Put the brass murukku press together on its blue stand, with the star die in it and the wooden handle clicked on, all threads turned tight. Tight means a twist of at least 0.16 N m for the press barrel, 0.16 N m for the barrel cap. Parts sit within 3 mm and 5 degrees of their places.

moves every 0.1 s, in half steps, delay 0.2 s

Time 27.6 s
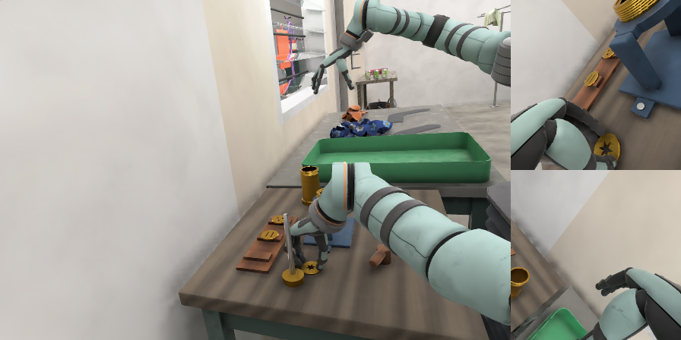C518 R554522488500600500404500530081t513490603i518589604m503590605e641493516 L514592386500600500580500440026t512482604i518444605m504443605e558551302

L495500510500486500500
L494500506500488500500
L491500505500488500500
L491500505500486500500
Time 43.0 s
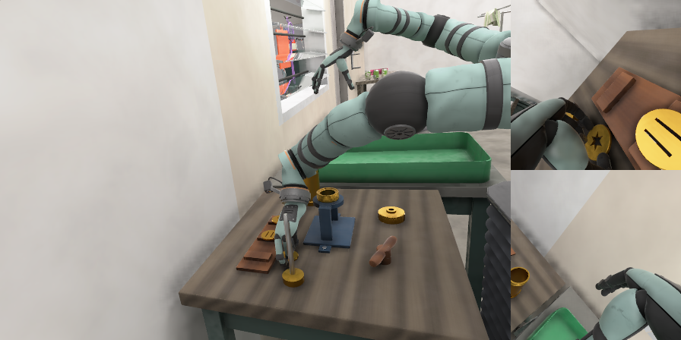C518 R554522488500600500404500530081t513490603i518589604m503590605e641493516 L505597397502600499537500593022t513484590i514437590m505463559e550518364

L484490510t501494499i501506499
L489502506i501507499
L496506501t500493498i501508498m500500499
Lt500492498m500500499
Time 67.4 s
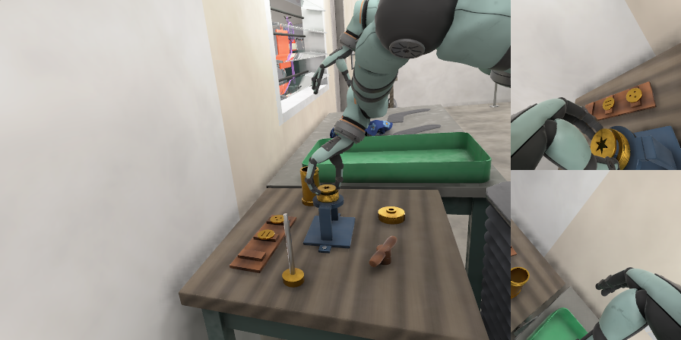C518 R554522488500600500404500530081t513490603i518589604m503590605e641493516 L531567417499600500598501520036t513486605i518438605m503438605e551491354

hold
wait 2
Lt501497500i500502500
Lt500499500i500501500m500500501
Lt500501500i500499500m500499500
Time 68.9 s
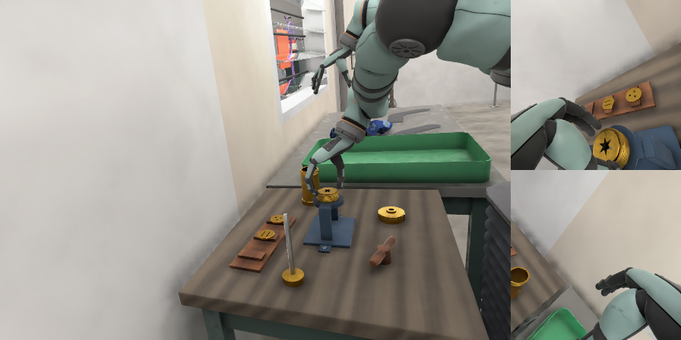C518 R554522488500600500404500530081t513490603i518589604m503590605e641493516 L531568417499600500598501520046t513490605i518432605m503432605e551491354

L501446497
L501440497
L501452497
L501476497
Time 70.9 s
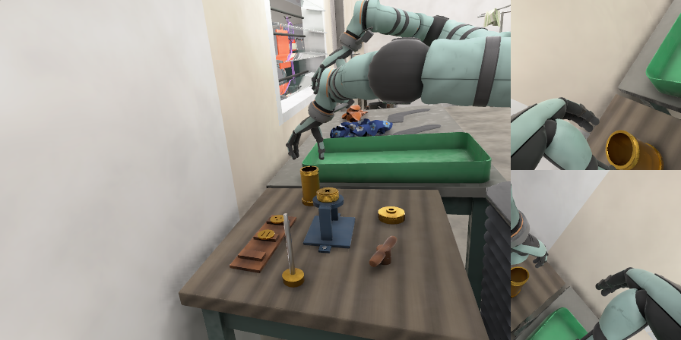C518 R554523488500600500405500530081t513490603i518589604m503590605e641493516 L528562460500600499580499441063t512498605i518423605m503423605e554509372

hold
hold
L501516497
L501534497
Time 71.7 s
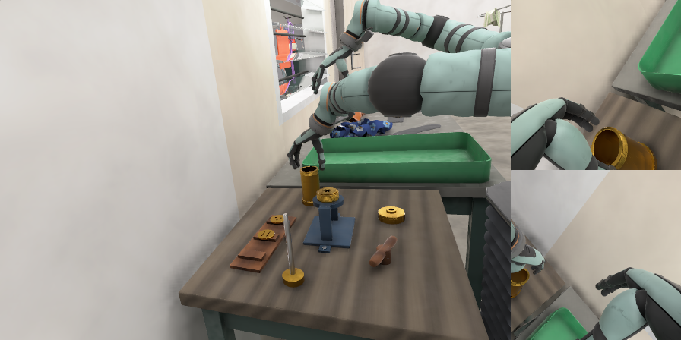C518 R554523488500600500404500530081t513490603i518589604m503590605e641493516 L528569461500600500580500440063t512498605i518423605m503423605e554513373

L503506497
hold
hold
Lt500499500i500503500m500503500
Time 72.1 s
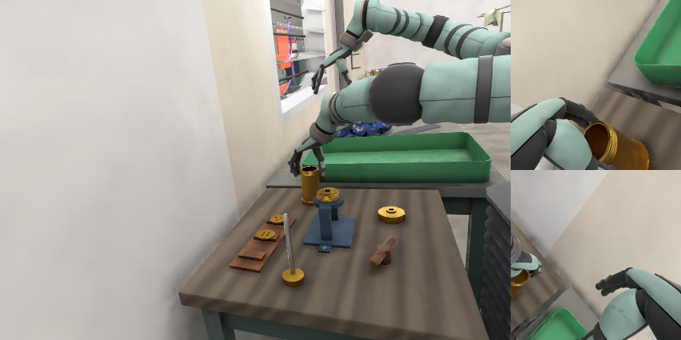C518 R554522488500600500404500530081t513490603i518589604m503590605e641493516 L528574461500600500580500440063t512498605i518423605m503423605e554516373

Lt500497500i500505500m500505500
L501498497i500505500
Lt500497500i500505500m500505500
Lt500497500i500505500m500505500
Lt500497500i500505500m500505500
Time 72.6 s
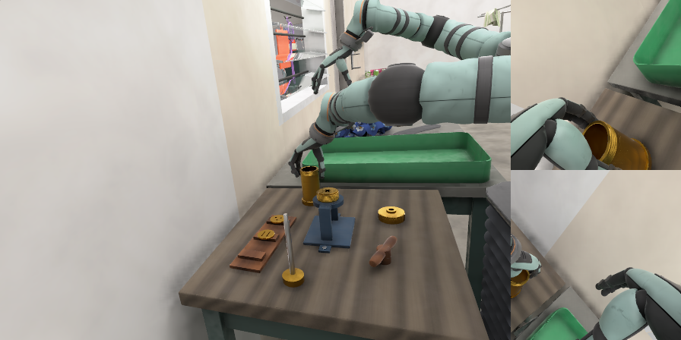C518 R554522488500600500404500530081t513490603i518589604m503590605e641493516 L528574461500600500580500440056t513496605i518428605m503427605e554516373

Lt500497500i500505500m500505500
Lt500497500i500505500m500505500
Lt500497500i499500500m500505500
Lt500496500i500499500m501500500
Li500503500m500501500
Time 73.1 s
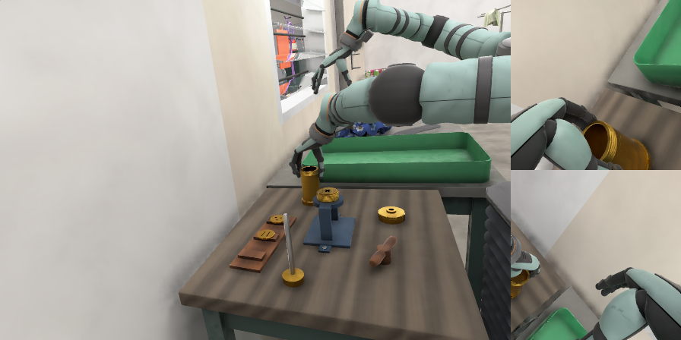C518 R554523488500600500404500530081t513490603i518589604m503590605e641493516 L528574461500600500580500440047t513493605i518433605m503433605e554516373

Lt501489499i500510499m500504499
Lt501481498i500514498m500508498
Lt501480497i499514498m500508498
L503492495t501479496i499515497m500510498
L503476495t501479496
L501454497
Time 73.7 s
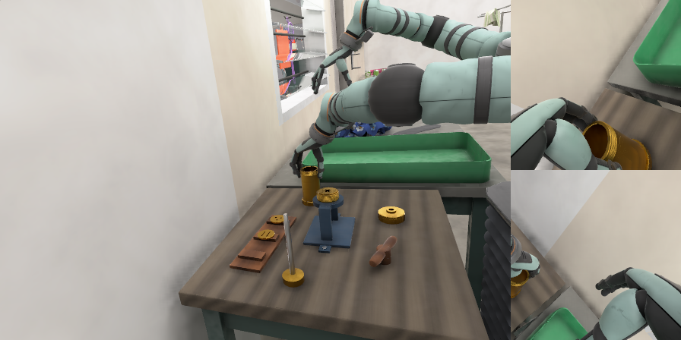C518 R554522488500600500404500530081t513490603i518589604m503590605e641493516 L528574461500600500580500440044t513491605i518435605m503434605e554516373

L503426497
L503402495e504450499
L504396486501496502500e504442492
L508400474501490502500e502442487
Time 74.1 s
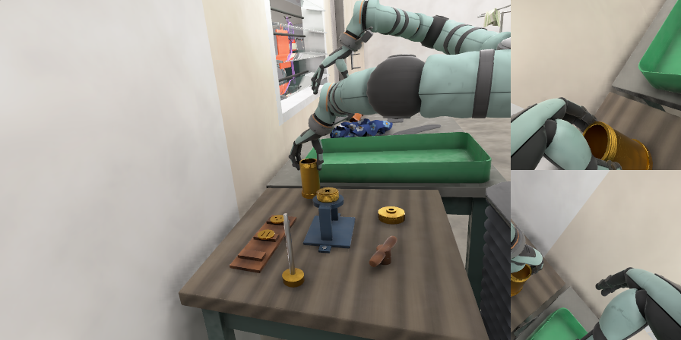C518 R554523488500600500404500530081t513490603i518589604m503590605e641493516 L528566461500600500580500440043t513491604i517435605m503435606e554512372

L510426454503478503500e496448470
L512454435504470505500e492452458
L513470426502466506500e495456460
L513478426502464506500e499460465
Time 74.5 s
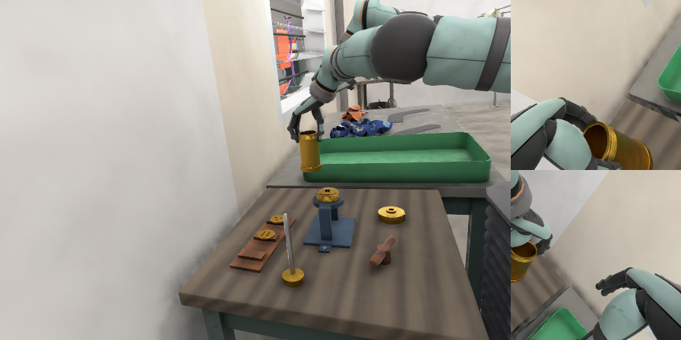C518 R554522488500600500404500530081t513490603i518589604m503590605e641493516 L529547456498600501585502447043t513491604i517435605m503435606e554499367

L513482428502464506500e502458468
L513484428499464504500e507460472
L513482428499464504500e510460473
L513484428500466506500e513460475
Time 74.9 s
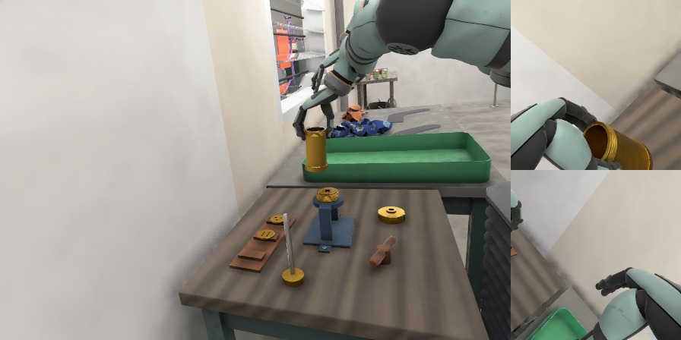C518 R554523488500600500404500530081t513490603i518589604m503590605e641493516 L531543440493600503595507471043t513491604i517435605m503435606e553488358

L513486428500466506500
L513490432500466506500
L510506448499474504500
L506520468499484503500
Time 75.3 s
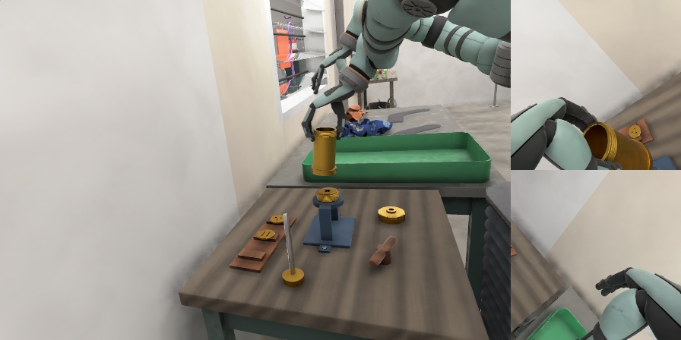C518 R554522488500600500404500530081t513490603i518589604m503590605e641494516 L534540425488599501599512496043t513491604i517435605m503435606e556479351

L503516484498492501500
hold
hold
hold
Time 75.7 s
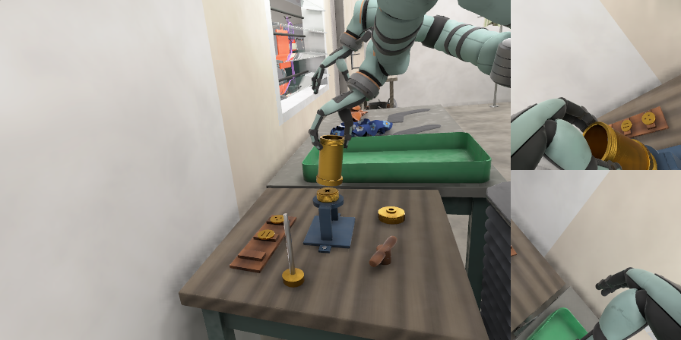C518 R554523488500600500404500530081t513490603i518589604m503590605e641494516 L535544418486599499599514509043t513491604i517435605m503435606e557476350

hold
Lt500478496
L501502496
L499512496
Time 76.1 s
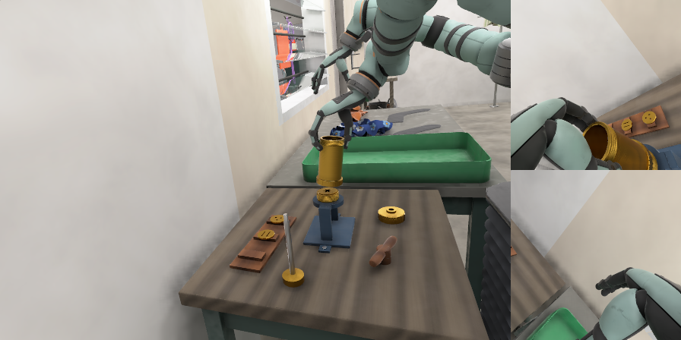C518 R554522488500600500404500530081t513490603i518589604m503590605e641494516 L535544418486599499599514510043t513491604i517435605m503435606e557476351

L499516496
L501512496
L501506497
L501502497
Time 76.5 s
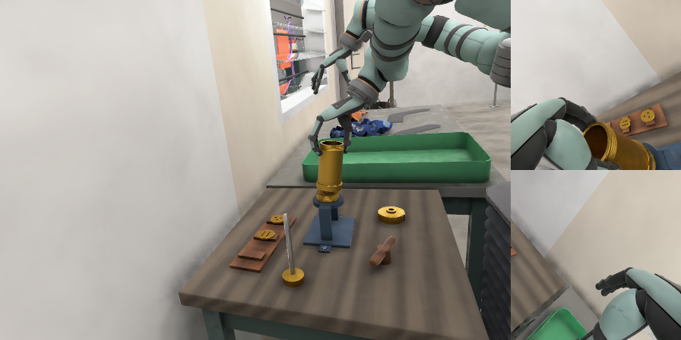C518 R554523488500600500404500530081t513490603i518589604m503590605e641494516 L535547417486599499599514510043t512491604i517435605m503435606e557478351

L497498497
L492496496499500498500
L490496495500500494500
L490496497501500489500
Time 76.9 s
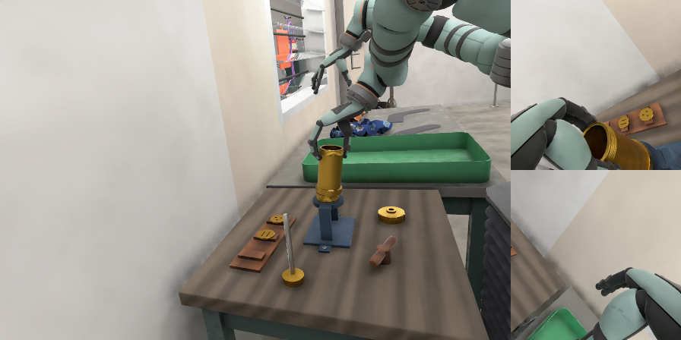C518 R554522488500600500404500530081t513490603i518589604m503590605e641494516 L534549417486599499599514510043t512491604i517435605m503435606e556479351

L490498497502500487500
L490502497503500484500
L495502497502500487500
L499498496
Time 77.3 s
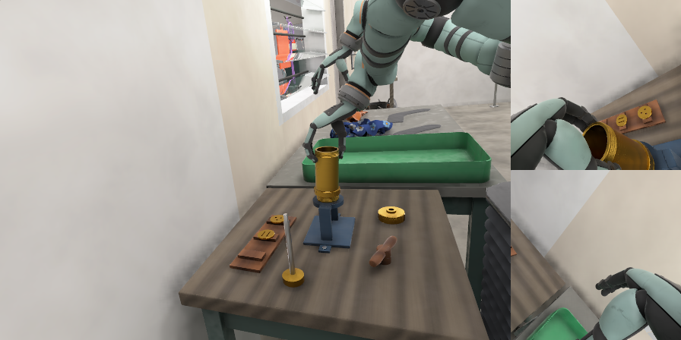C518 R554522488500600500404500530081t513490603i518589604m503590605e641494516 L532550417494600499599506510043t512491604i517435605m503435606e554481349

L501496496502500499500
hold
hold
L503496497500544500500
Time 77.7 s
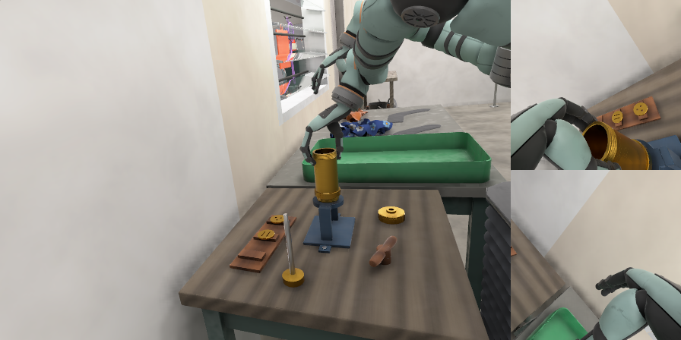C518 R554522488500600500404500530081t513490603i518589604m503590605e641494516 L531550417500600500600500510043t512491604i518435605m503435606e553483348

L504498499499588498500
L503498497500604500500
L505496496500606500500
L505498496500606500500
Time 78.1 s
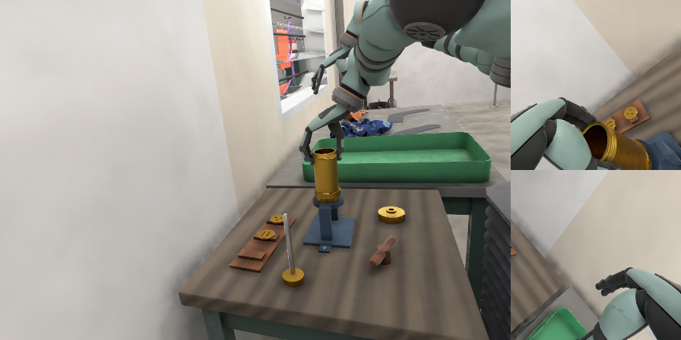C518 R554523488500600500404500530081t513490603i518589604m503590605e641494516 L531550417500600500597500478043t512491604i517435605m503435606e549488339

L503498497500606500500
L503496497502606499500
L503496497502606499500
L503498495501606497500
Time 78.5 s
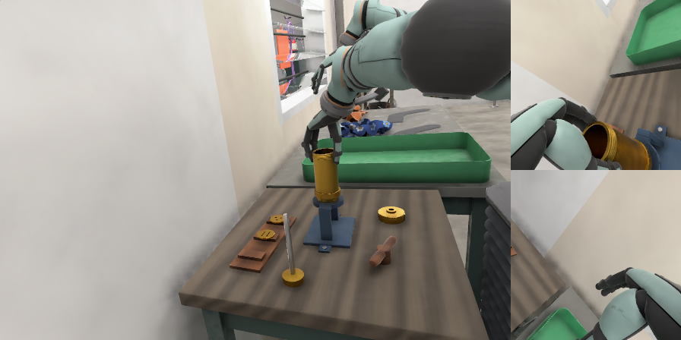C518 R554523488500600500404500530081t513490603i518589604m503590605e641494516 L531550417500600499552499414043t513491604i517435605m503435606e546501323

L503498495499606498500
L503498495500606500500
L503498495500606500500
L503498495499608498500
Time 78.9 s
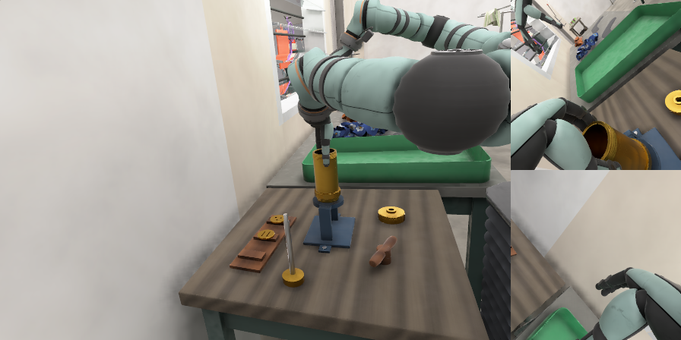C518 R554522488500600500405500530081t513490603i518589604m503590605e641494516 L532550417500600499475499403043t513490604i517435605m503435606e544513326

L503496495499600498500
L501496497500562500500e509508571
hold
Lt499479497m502510497
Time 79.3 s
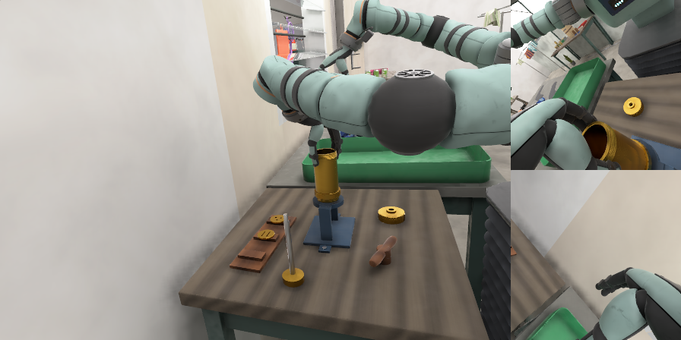C518 R554523488500600500404500530081t513490603i518589604m503590605e641494516 L532550417501600500414501449043t513490604i517435605m503435606e544517344

hold
L501500497t499484498i500511498m501507498
Lt500494500i500504500m499503500
L501498497500496500500t501500500i500499500m499499500
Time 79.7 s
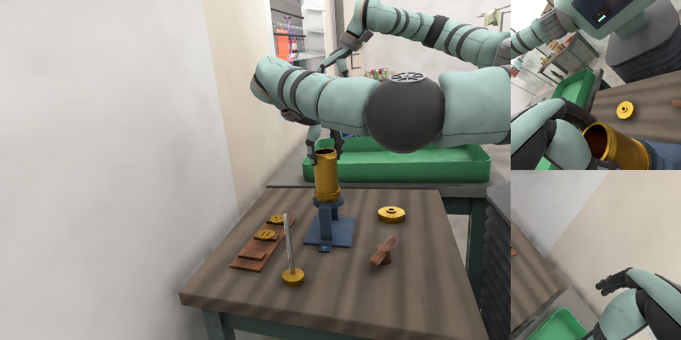C518 R554522488500600500404500530081t513490603i518589604m503590605e641494516 L532550417500600500410500457043t512491604i518435605m504435605e544518347

L501498497500488500500t501501500i499498500m499498500
L501498497500476500500t501501500i499498500m500498500
L501498497500446500500t500502500i500498500m500498500
L501498497500414500500t500505500i500495500m500494500
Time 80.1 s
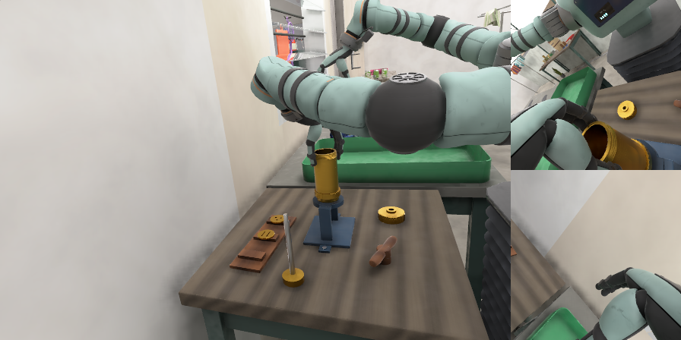C518 R554522488500600500404500530081t513490603i518589604m503590605e641494516 L532551417500600500412500453047t513492604i518433605m503433606e544518346

L501496497500400500500t500503500i500494500
L501494497503396501500t500501500i500496500
L502496499503396501500t500499500m501499500
L502496499502398499500
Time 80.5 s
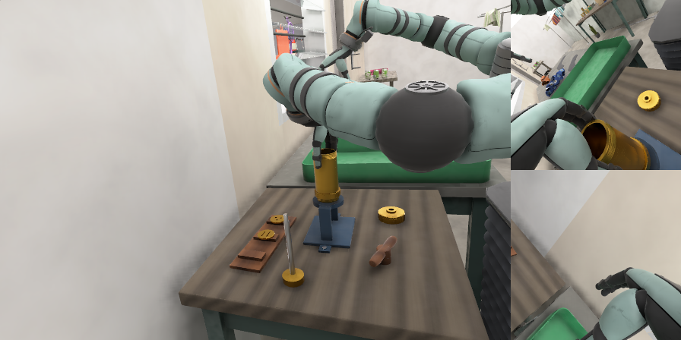C518 R554522488500600500404500530081t513490603i518589604m503590605e641494516 L532551417500600499450499413055t513496605i518429605m503428606e543519332

L502496499502400499500t500499500
L502496499502398499500
L502496499502398499500
L502494499500398500500
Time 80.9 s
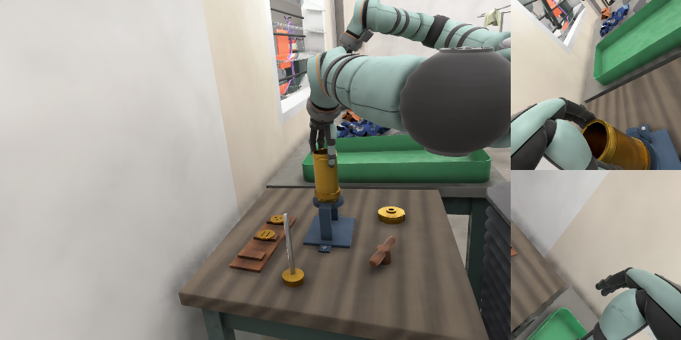C518 R554522488500600500404500530081t513490603i518589604m503590605e641494516 L531551417500600499526499403055t513495605i518427605m504427606e545510321

L502496499500396500500
L500496500501396502500
L500496500499398503500e522436596
L501496497498398501500
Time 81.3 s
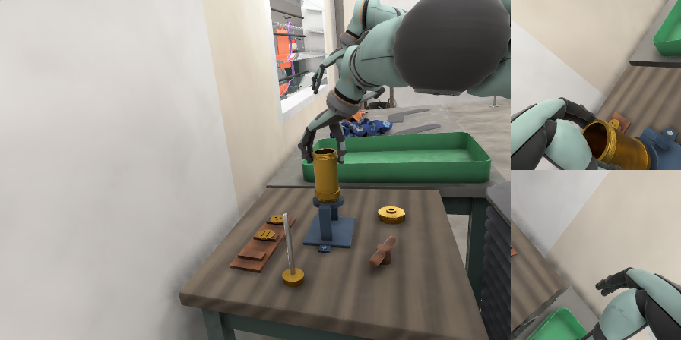C518 R554522488500600500404500530081t513490603i518589604m503590605e641494516 L532551417501600500586499449055t513495604i518427605m504427606e546498330

L501494497500396500500
L501494497498396501500
L503496497497398499500e562456608
L506496498499404498500e570464605
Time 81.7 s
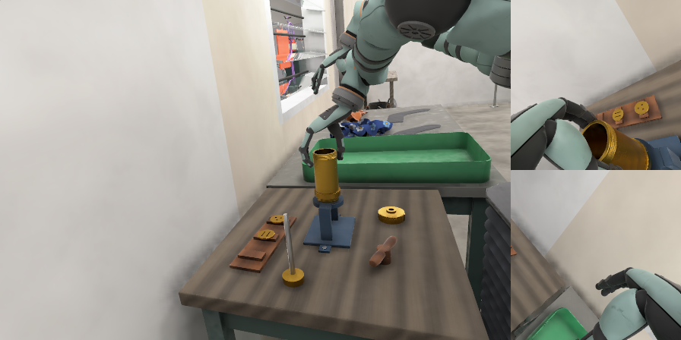C518 R554523488500600500405500530081t513490603i518589604m503590605e641494516 L531551417500600501597500524055t513495604i518427605m504427606e553484350

L504492499501440502500e548482568
L502496499501480502500e518498528
hold
hold
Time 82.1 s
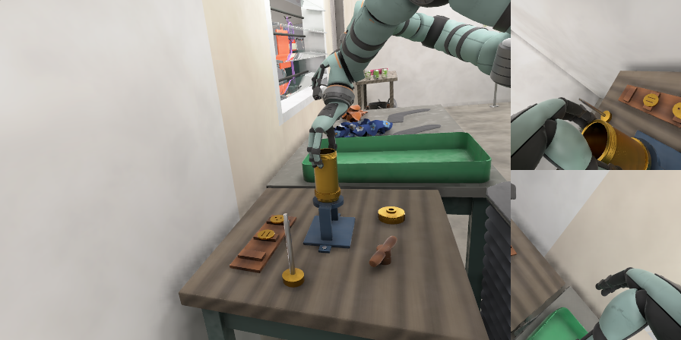C518 R554523488500600500404500530081t513490603i518589604m503590605e641494516 L531551417500600500563500578055t513495604i518427605m504427606e565476369

L503498497
hold
hold
L504496499
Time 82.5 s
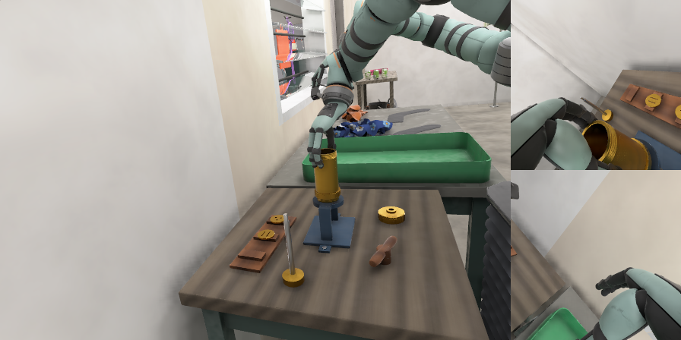C518 R554522488500600500404500530081t513490603i518589604m503590605e641493516 L531550417500600500562500578055t513495604i518427605m504427606e566476370

hold
hold
hold
Lt500495500i500505500m500505500
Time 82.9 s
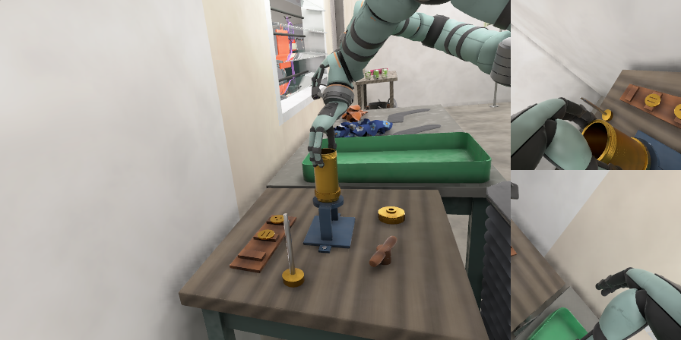C518 R554522488500600500404500530081t513490603i518589604m503590605e641493516 L532550417500600500562500578055t513495604i518427605m504427606e566476370

L501496497500502500500
L501496497500504500500t500495500m500505500
L501498497500506500500t500495500i501500500m500501500
L501498497500516500500i500499500
L503496497500532500500i500503500m500502499
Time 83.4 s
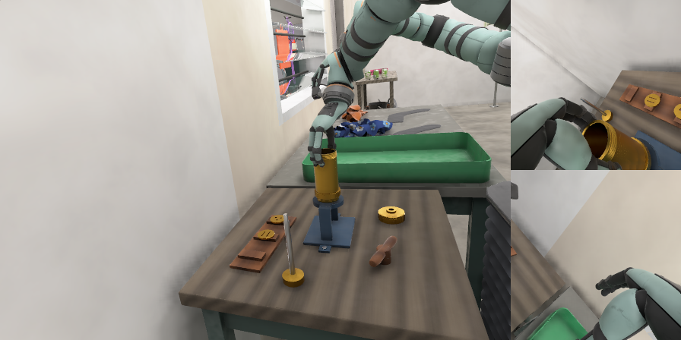C518 R554522488500600500404500530081t513490603i518589604m503590605e641493516 L531550417500600500564500577048t513491605i518430605m504431606e566476370

L503498497500560500500t500489499i500508500m500505499
L501498497500586500500t500482497i500514498m500508498
L501498497500598500500t500480496i500514498m500508498
L501498497502600499500t500479496i499514498m500510498
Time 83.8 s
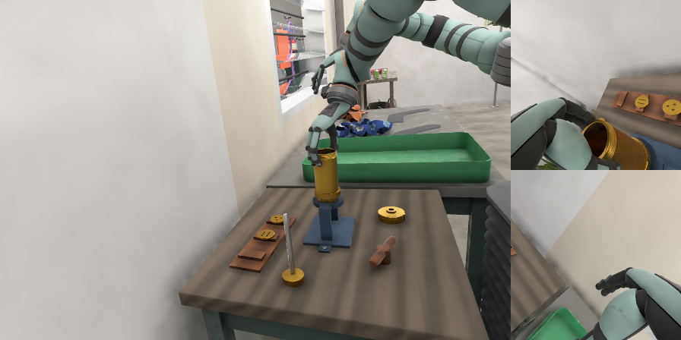C518 R554523488500600500404500530081t513490603i518589604m503590605e641493516 L532550417500600500582500558045t514489605i518431606m503431605e563475364

L502496499502602499500
L504496499500600500500
L503496497500600500500t502479496
L503498497500602500500
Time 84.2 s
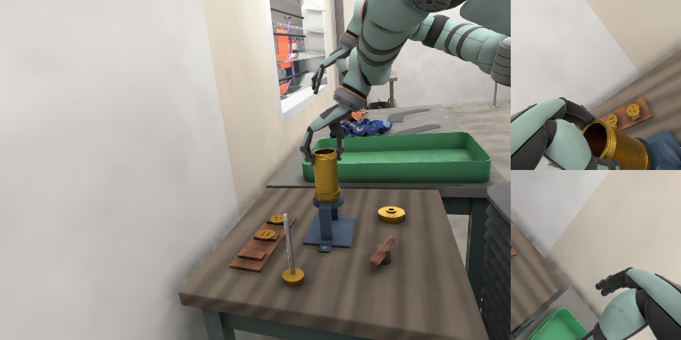C518 R554522488500600500404500530081t513490603i518589604m503590605e641493516 L532550417500600500599500486043t512488605i517432605m503432605e553481343

L503498497500602500500
L503498497500600500500
L501498497502600499500
L501498497500600500500
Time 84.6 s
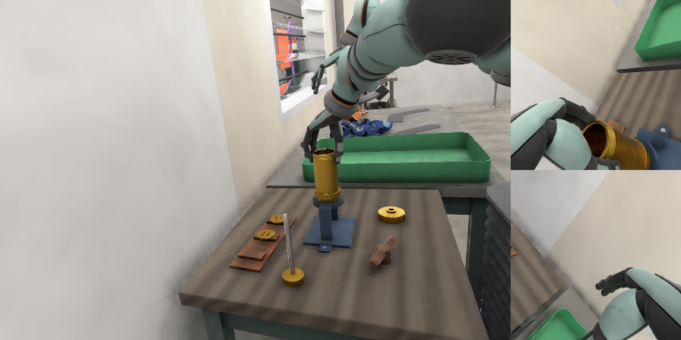C518 R554522488500600500404500530081t513490603i518589604m503590605e641493516 L532551417500600499561499421043t513488605i517432605m503432605e548493325

L501498497500602500500
L502498499500602500500
L504498499500602500500
L504498499500602500500t500479496m501508499
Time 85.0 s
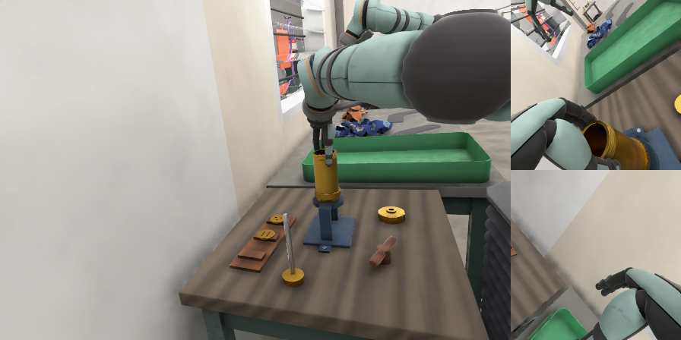C518 R554522488500600500404500530081t513490603i518589604m503590605e641493516 L532551417500600499491499400043t513488605i517432605m503433605e545507323

L504496499500604500500e500534599
L504496499501596502500e508532603
L504498499501560502500
hold
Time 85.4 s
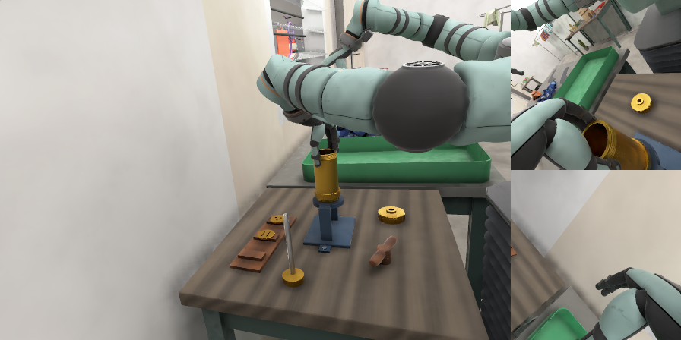C518 R554523488500600500404500530081t513490603i518589604m503590605e641493516 L532550417501600500424501435043t513488605i517432605m503433606e544515339

hold
hold
Lt499484498i500509499m501505499
L504496499498496501500t500494500i500503500m500502500
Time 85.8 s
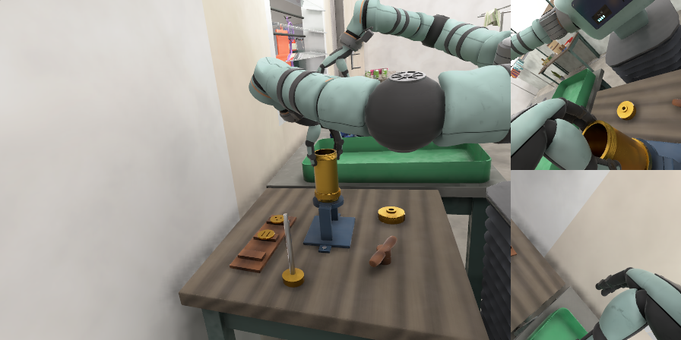C518 R554522488500600500404500530081t513490603i518589604m503590605e641493516 L531551417501600501410501457043t513489605i517433605m503433606e545517347

L504496499498488501500t500501500i500499500m500499500
L503498497498476501500t500501500i500498500
L503498497498444501500t500501500i500498500m500498500
L503496497501414502500t501501500i500497500m500497500
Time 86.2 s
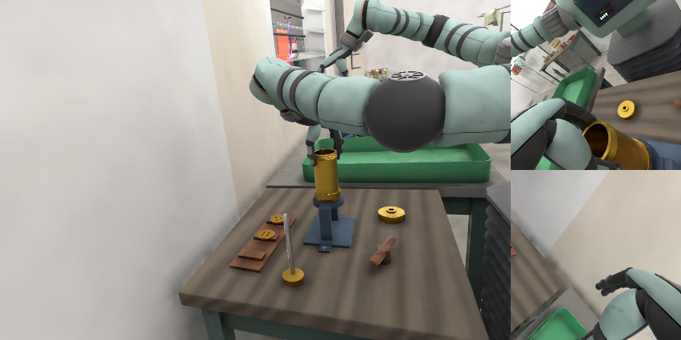C518 R554522488500600500404500530081t513490603i518589604m503590605e641493516 L532550417501600500411501453046t513491605i518432605m503433606e545517346

L503496497501400502500t501504500i500496500m500495500
L503496497502398499500
L502496499502398499500t500502500
L502498499500396500500
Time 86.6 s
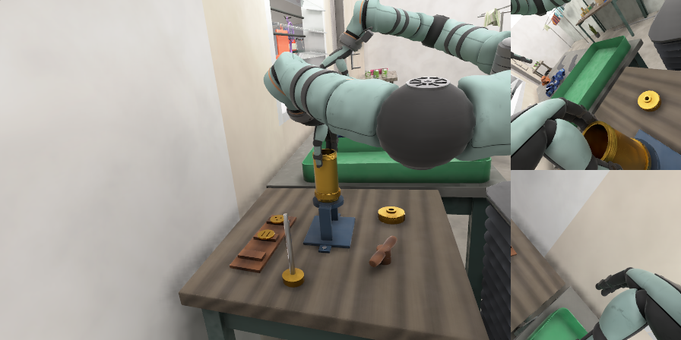C518 R554522488500600500404500530081t513490603i518589604m503590605e641493516 L532551417500600499450499413051t513493605i518429605m503430606e544518331

L502498499501398502500t499499500
L502496499503398501500
L502496499502398499500
L502496499502398499500
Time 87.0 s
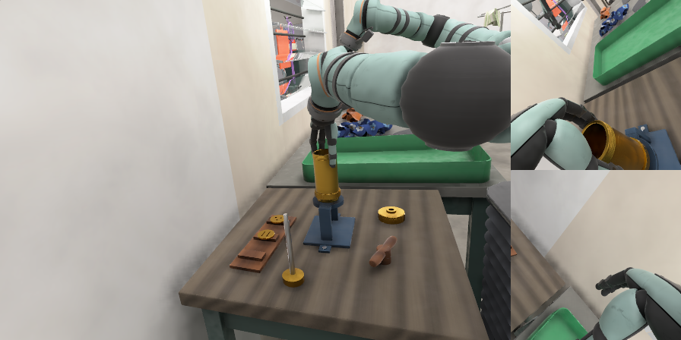C518 R554522488500600500404500530081t513490603i518589604m503590605e641493516 L532551417500600499526499403055t513495605i518427605m503427606e545509322

L501496502500396500500
L500496500500396500500
L502496499499398503500
L501496497499398503500
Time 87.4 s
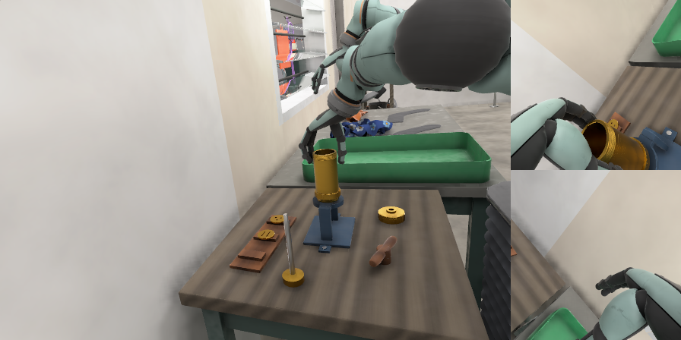C518 R554522488500600500404500530081t513490603i518589604m503590605e641493516 L532551417501600500586499449054t513494605i518427605m503427606e547497331

L501496497498396501500
L501496497498396501500
L501496497498398501500e561458606
L501496497499404498500e573460604
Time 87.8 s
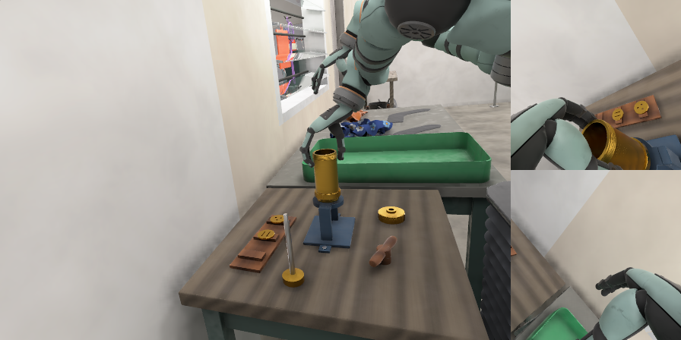C518 R554522488500600500404500530081t513490603i518589604m503590605e641493516 L532551417500600500597500524054t513494605i518427605m503427606e553484351

L502492499500440500500
L502492499501480502500
hold
hold
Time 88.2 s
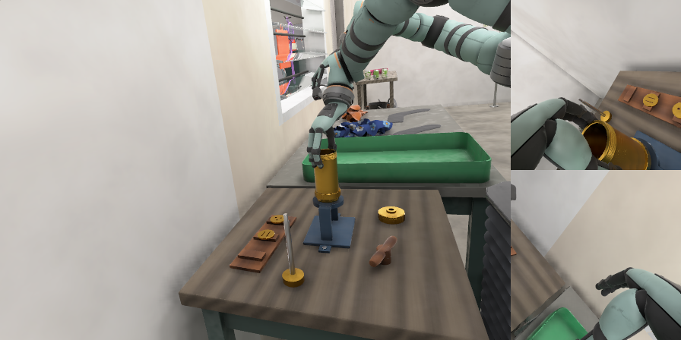C518 R554522489500600500404500530081t513490603i518589604m503590605e641493516 L531550417500600500563500578054t513494605i518427605m503427606e565476369

hold
hold
L504496499500502500500t500496500i500505500m500505500
hold
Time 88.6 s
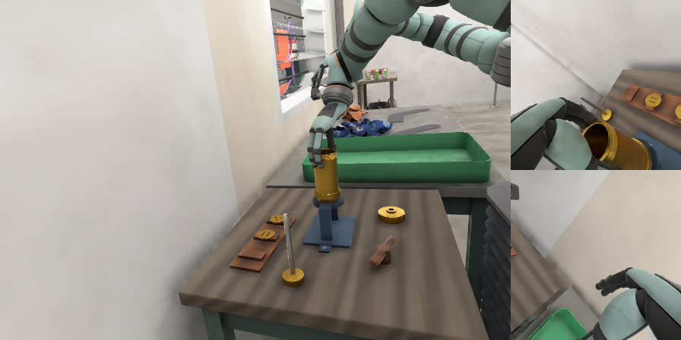C518 R554522488500600500404500530081t513490603i518589604m503590605e641493516 L531551417500600500562500578054t513494605i518427605m503427606e566476370

L501496497500504500500m500505500
L501498497500508500500t500497500i500499500m500506500
L501498497500516500500t500496500i500499500m500501500
L504498499500530500500t500501500i500500499m500501500
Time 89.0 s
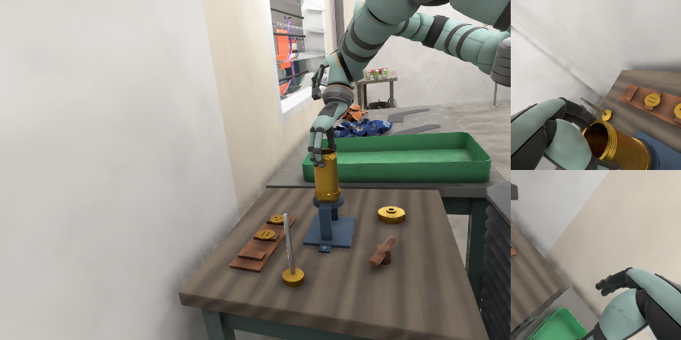C518 R554522488500600500404500530081t513490603i518589604m503590605e641493516 L531550417500600500564500577048t513491605i518431605m503431606e566476370

L502498499500560500500t500494500i500506500m501503499
L501498497502586499500t501486498i500511499m501507498
L503498497502598499500t501480497i500515499m501509498
L504496499500600500500t501481496
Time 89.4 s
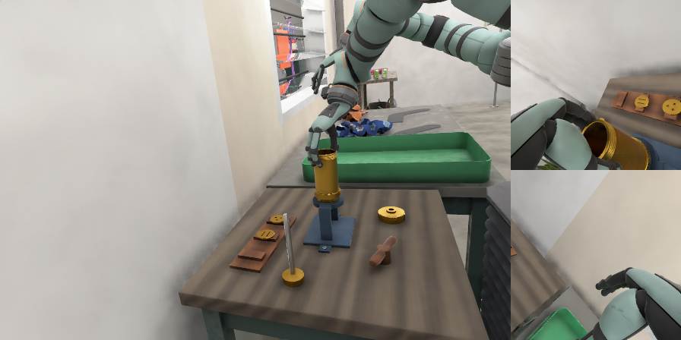C518 R554522488500600500404500530081t513490603i518589604m503590605e641493516 L532551417500600499582501558047t513490605i518430605m503431606e563476364

L502496499500600500500t501480496i499515498m500510498
L504496499502600499500
L503496497502600499500
L503498497500602500500
